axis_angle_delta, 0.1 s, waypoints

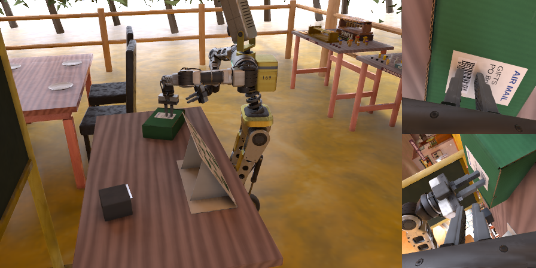R 362 -93 150, 77 60 -20, -29 5 -96, 12. L 476 -16 91, 2 -1 -100, 98 -19 2, 19. Base. Camera 240 1868 906, 2 -89 -45, -100 -2 -2

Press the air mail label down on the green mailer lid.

right position: 0.1 0.1 0.0; rotation: -0.56 0.73 -0.38 0.1; gripper: 4.7
left position: 0.0 0.0 -0.6; rotation: -0.26 -0.95 -0.17 2.1
base: 0.0 0.0 0.0
